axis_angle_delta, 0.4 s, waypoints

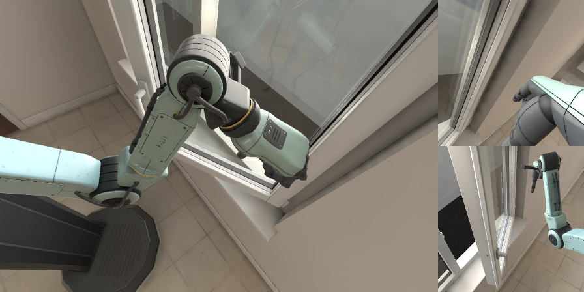R 696 140 1309, 16 8 -98, 94 -31 12, 81, tips 20 -13 147, 20 121 150, 8 53 96, -13 48 84. Camera 568 -69 1687, 2 53 -85, 99 10 9

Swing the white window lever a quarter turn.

position: -1.4 -0.5 -0.4; rotation: -0.33 -0.29 0.90 7.3; gripper: 7.5; thumb: 0.0 0.5 0.1; index: 0.0 -0.5 0.0; middle: 0.0 -0.1 -0.6; ring: 0.0 0.0 -0.3
